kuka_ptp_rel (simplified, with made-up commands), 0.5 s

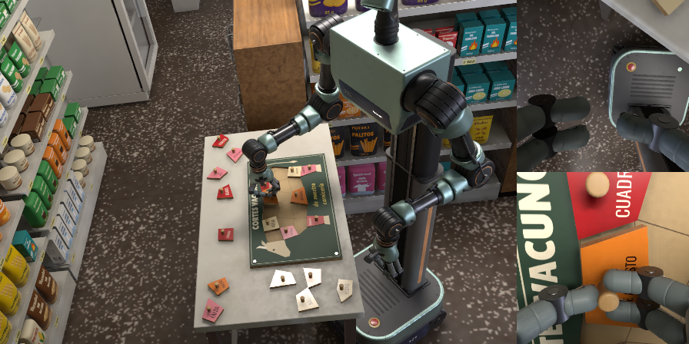R joints -8 9 94 11 -90 -153, 358 -278 858, -6 4 -100, -89 44 7, 2, tips 0 -11 129, 12 9 131, -12 8 131. L joints -31 6 120 5 -89 93, 249 258 899, 0 0 -100, 0 -100 0, 18, tips 0 18 129, 12 -17 131, -12 -17 131. Torso joints 908. Base. Camera 965 987 2375, -30 -65 -70, -84 52 -12

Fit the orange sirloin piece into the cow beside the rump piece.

R: PTP_REL {A1 1.05, A2 0.05, A3 -3.08, A4 0.28, A5 1.14, A6 -0.50}
R: GRIP(0.1)
L: GRIP(18.2)
